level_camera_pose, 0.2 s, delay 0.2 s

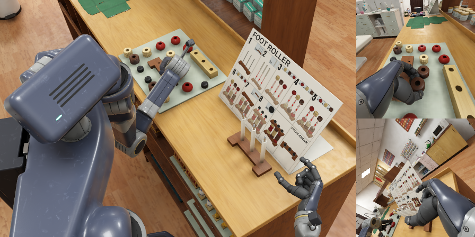R 225 950 557, -49 0 87, 87 0 49, 50, tips 15 3 124, 15 91 125, 6 44 75, -10 40 66, -21 39 60. L -104 1080 1116, 32 87 38, 77 0 -63, 35, tips 15 -21 124, 24 -71 125, 6 -71 125, -10 -40 60, -21 -39 55. Base. Camera 1972, -8 78 62, 100 10 0
R556737389451500587587500549050t500500500i500500500m500500500r500500500l500500500 L474770529532587538577500437035t500500500i500500500m500500500r500500500l500500500 B500500500

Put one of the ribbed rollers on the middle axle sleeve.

Rl501500499 L479757523541586529558500419020t501487497i499507498m500507498r500500498l500499497
